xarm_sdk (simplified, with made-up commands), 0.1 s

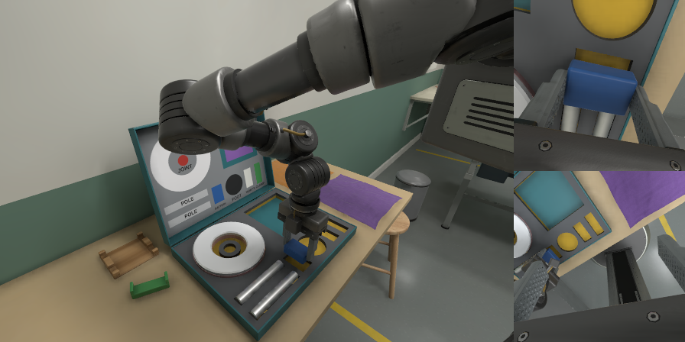R 457 34 460, 0 0 -100, 0 -100 0, 110. L 288 263 73, 0 0 -100, -94 -35 0, 61. Base. Camera -101 573 546, 80 -39 -47, -43 -90 2
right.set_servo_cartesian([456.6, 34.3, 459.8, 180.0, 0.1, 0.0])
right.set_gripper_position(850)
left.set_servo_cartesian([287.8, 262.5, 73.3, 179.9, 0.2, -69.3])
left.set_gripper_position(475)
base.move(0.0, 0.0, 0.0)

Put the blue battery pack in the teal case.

right.set_servo_cartesian([455.4, 35.9, 460.4, 180.0, 0.0, 0.0])
left.set_servo_cartesian([287.9, 260.4, 58.4, 180.0, -0.2, -68.7])
left.set_gripper_position(429)
